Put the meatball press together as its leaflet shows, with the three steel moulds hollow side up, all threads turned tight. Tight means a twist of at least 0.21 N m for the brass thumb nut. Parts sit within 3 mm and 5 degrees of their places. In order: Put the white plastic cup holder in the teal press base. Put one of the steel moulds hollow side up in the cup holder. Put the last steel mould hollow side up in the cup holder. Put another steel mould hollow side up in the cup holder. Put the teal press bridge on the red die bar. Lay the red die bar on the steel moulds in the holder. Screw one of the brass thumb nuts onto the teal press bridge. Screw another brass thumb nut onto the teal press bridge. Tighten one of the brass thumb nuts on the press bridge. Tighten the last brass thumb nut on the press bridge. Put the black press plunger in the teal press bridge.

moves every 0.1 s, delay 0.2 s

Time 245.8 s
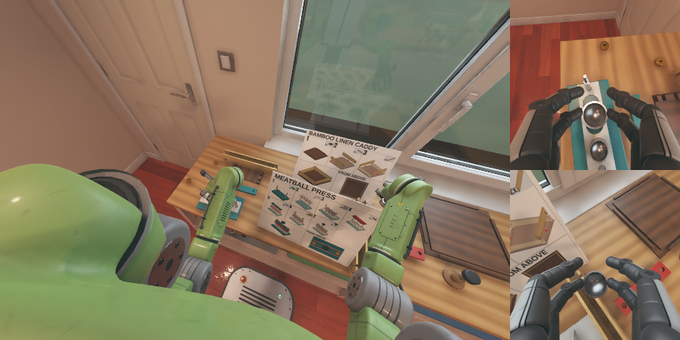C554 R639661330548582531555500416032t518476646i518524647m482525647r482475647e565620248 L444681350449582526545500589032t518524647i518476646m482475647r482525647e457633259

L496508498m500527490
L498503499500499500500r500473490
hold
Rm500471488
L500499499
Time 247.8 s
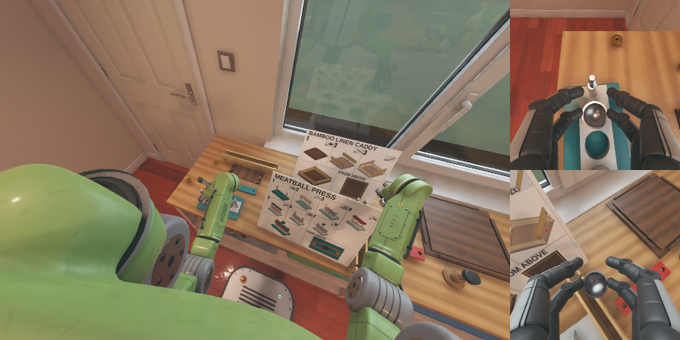C554 R639661330548582531555500416032t518476646i518524647m482525647r482475646e565620248 L439693351448582524540499592032t518524647i518476646m482475647r482525647e457636260

Lm500528489
hold
Lr500470489
hold
Lr500470488
R499498499 Lt500502500i500498500m500527489r500472489
R495490499499498500500 Lt500507500i500492500m500521491r500477491
R490479500498496501500 L500499499t500513500i500487500m500514493r500484493
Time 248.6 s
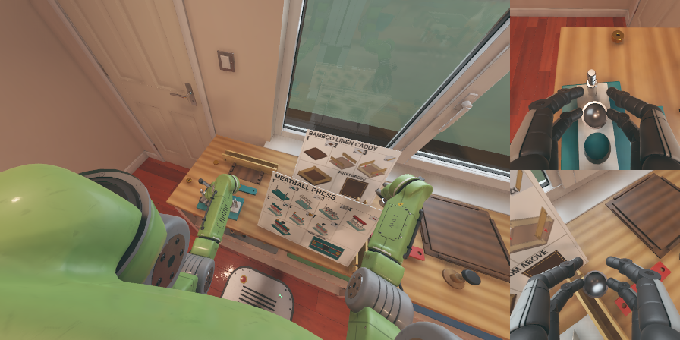C554 R639661330548582531555500416032t518476646i518524647m482525647r482475646e565620248 L439695350448582524540499592033t518525647i518476646m482475646r482525647e457636260

R483466501498494501500 Lt500513500i500486500m500509495r500489494
R478456501497492502500r500531488 Li500491500m500507496r500492495
R475450501496490502500m500469487e500489507 L499498499m500505498r500495497e500499501
R473449502496490502500 L499497499m500503499r500498499e500501500
R468452503496489503500 L499490499m500501500r500501500
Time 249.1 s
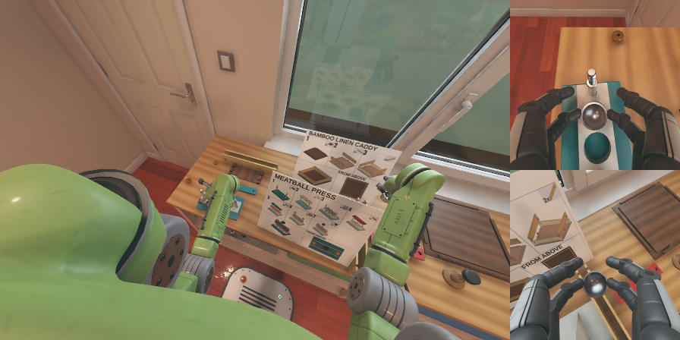C554 R630643331543584533564497423032t518476646i518524647m482525647r482475647e564614248 L439695350448582524540499592063t518540647i518461647m482473644r482525644e457636260

R463456503496488503500 L499480500m500498500r500503501
R456464503496488503500 L494467503501500500500m500496501r500505501
R451472503496488503500 L487457507501500499500m500493502r500508502
R446481504497488503500 L481452510502500499500m500490502r500510502
R444490505497488502500 L478452512502501499500m500491501r500508501
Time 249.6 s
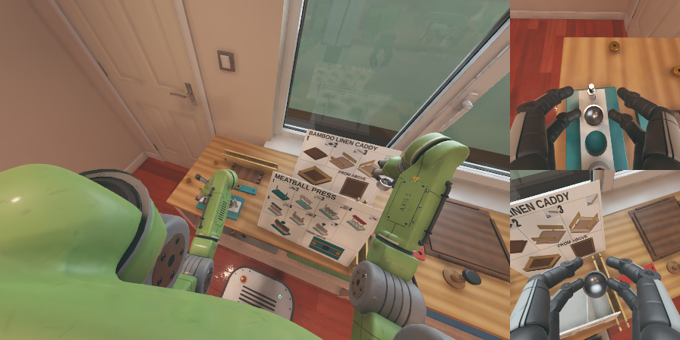C554 R610623333532588535579496438032t518476646i518524647m482525646r482475647e561607250 L437682352449582525540498592063t518540647i518461647m482469645r482531645e457634260

R442496505497489502500 L473455516502501499500r500505500
R443499505498489502500 L467461519502501498500r500503500
R442500504498489503500 L461471523502500498500
R442500504498489503500 L457481526502500499500
R442500504498489502500 L454490528503501499500
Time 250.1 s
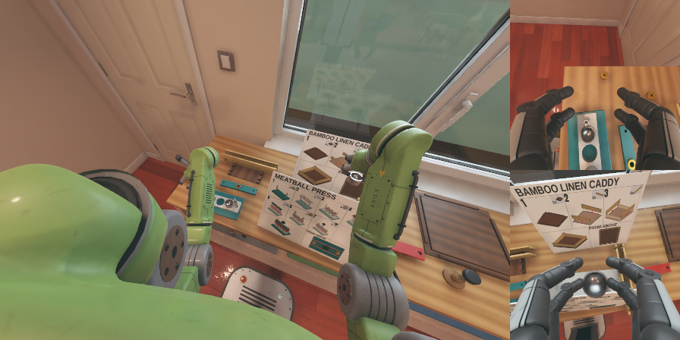C554 R581621335523590538589496455032t518476646i518524647m482525646r482475647e554609250 L422661361452583528541493591063t518540647i518460647m482460646r482540646e457629269

R442500505499489502500 L453497528503501499500
R443499504499489502500r500531487 L452499527503501498500
R443499504499489502500 L453499528
R444499504500488502500 L454499528503501499500
R443500504500488502500m500468487r500532487 L453500528503501499500
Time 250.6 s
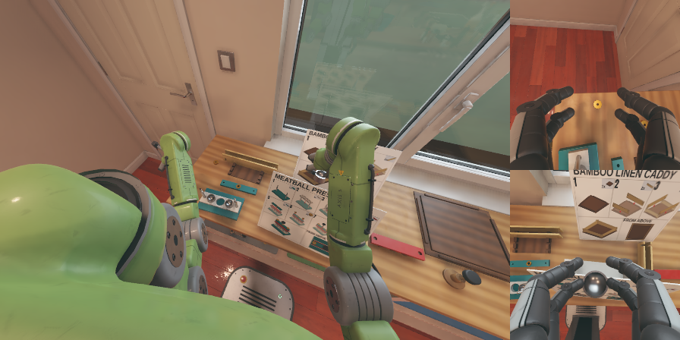C554 R551620338513591539596497473032t518476646i518524647m482525646r482475647e548608251 L398659376455584531542489590063t518540647i518460646m482460646r482540646e450627286

R444500504500489502500 L453500528503501499500
R444499504500489502500 L454499528504501499500
R444499504501489502500 L455499528504501499500
R444499503501489502500 L454499528503501498500
R445500503501489502500 L453499527503501498500
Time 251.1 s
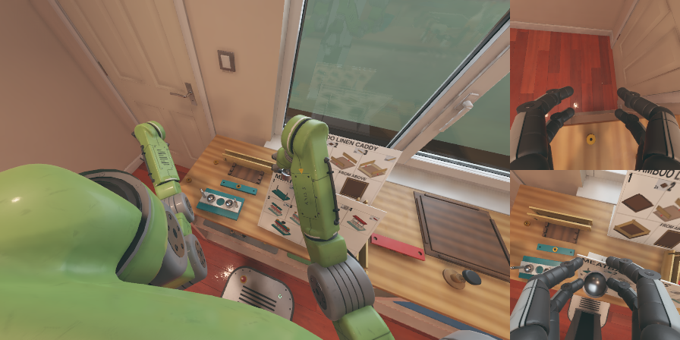C554 R522621341504591540600499493032t518476646i518524647m482525647r482475647e540607255 L374659391458583535543484589063t518540647i518460646m482460646r482540646e436621302

R446502503501489502500 L454499522504502498500
R449506503502488502500 L474499500505502498500
R452511503502489502500 L499499473506502497500
R459517501503489502500 L520500457505501497500
R466521500503490502500 L528498456504501498500
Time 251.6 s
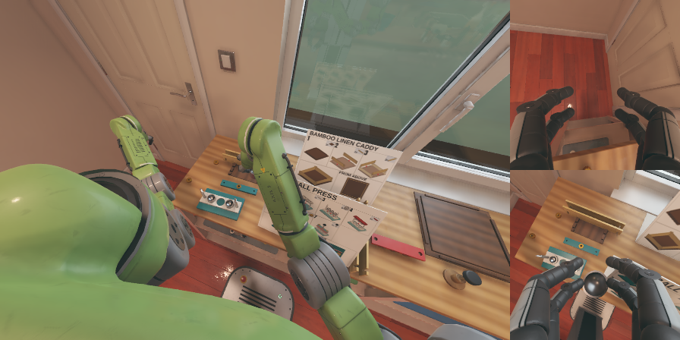C554 R494624343494591541599501512032t518476646i518524647m482525647r482475647e531608259 L358659394463583542544477587063t518540647i518460646m482460646r482540646e427616305

R471525501503491502500 L529499464
R475528502502491502500 L524501471501501499500
R479530503502492502500 L517502480
R483530502502493502500 L512502486500500498500
R485529501503494501500 L507501492
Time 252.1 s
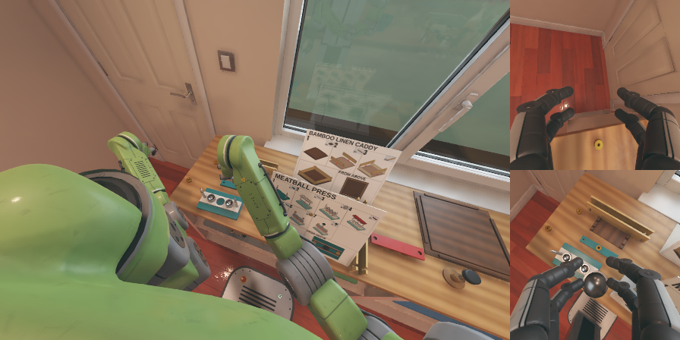C554 R478637345485589543596502528032t518476646i518524647m482525647r482475647e526615261 L368659379465582546545472585063t518540647i518460646m482460646r482540646e436626290

R487529500503494501500
R488529500503494501500
R488529500502494501500
R488529500502494501500
R488530500502494501500 L501499499
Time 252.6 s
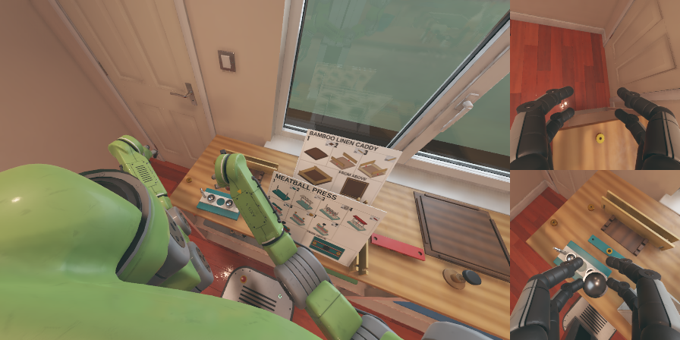C554 R470652346480588544592502538032t518476646i518524647m482525647r482475647e526621259 L370659377466582546545472585063t518540647i518460646m482460646r482540646e437626288

R487530501503494501500m500467486r500533486
R487528501503494501500
R488529500503494501500
R488529500503494501500
R488529500503494501500
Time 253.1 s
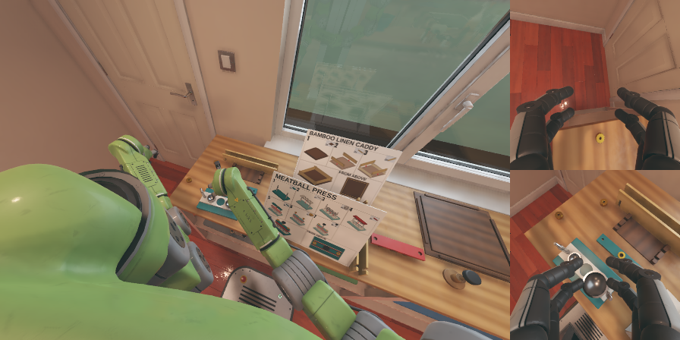C554 R462667346474586544588501548032t518476646i518524647m482525646r482475647e525626258 L370659377466582545545472585063t518540647i518460646m482460646r482540646e438626288

R487529500503494501500
R488528500503494501500
R488527501503494501500
R491522501502496501500
R494516500502497501500
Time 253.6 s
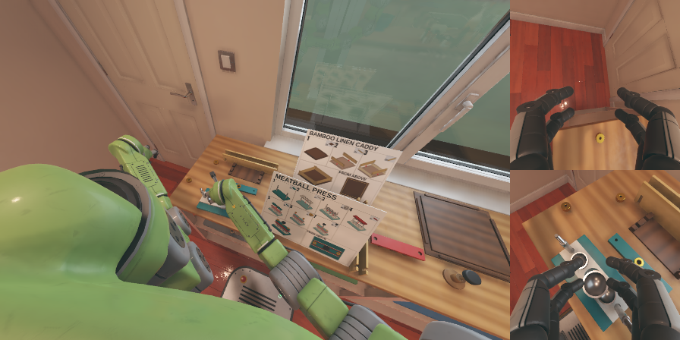C554 R455682347469584545582500557032t518476646i518524647m482525646r482475647e523629258 L371659377466582545545472585063t518540647i518460646m482460646r482540646e438626288

R498507499
hold
R501499499
R501500499
hold
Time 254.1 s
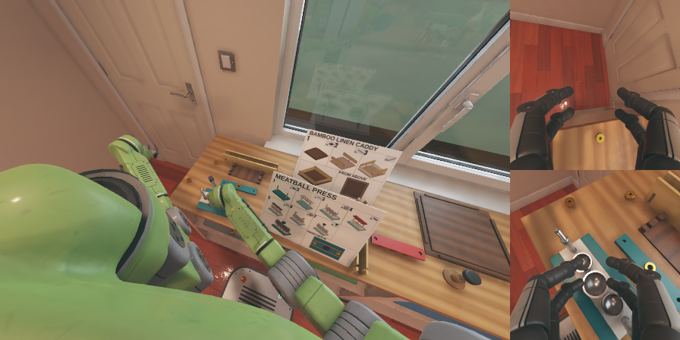C554 R453686347467583546580499559032t518476646i518524647m482525646r482475647e523630259 L371659377466582546545472585063t518540647i518460646m482460646r482540646e438626288

hold
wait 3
L502498498
hold
Rr500534486
R501498499
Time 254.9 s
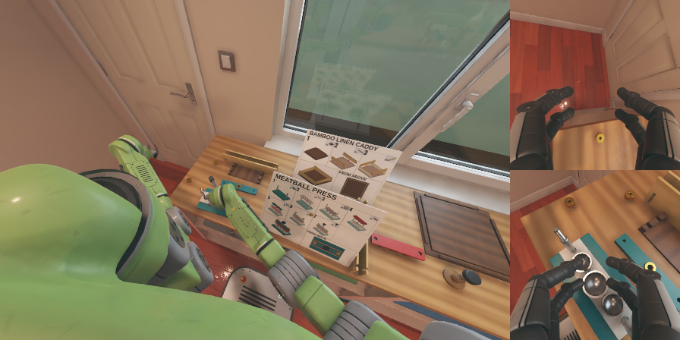C554 R453687347467583546580499559032t518476646i518524647m482525646r482475647e523630259 L371659376466582546545472585063t518540647i518460646m482460646r482540646e438626288

hold
Rm500466486
hold
R501501499
R501505500498500497500
R501508501497500495500
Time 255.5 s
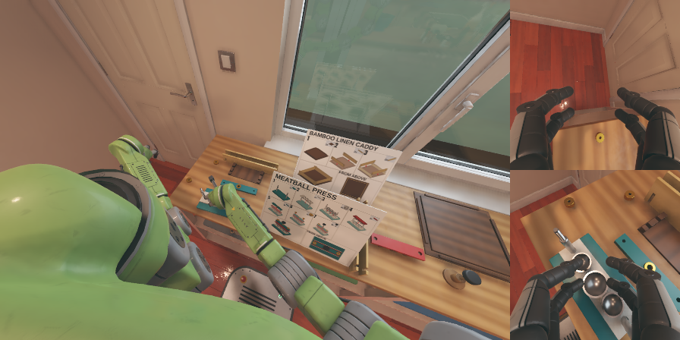C554 R453686347467583546580499559032t518476646i518524647m482525647r482475647e523630259 L371659376466582545545472585063t518540647i518460646m482460646r482540646e438626288

R500508501
R500509499499500499500
R501509498
R501507498m500466485 L501498498
R501507499r500534485
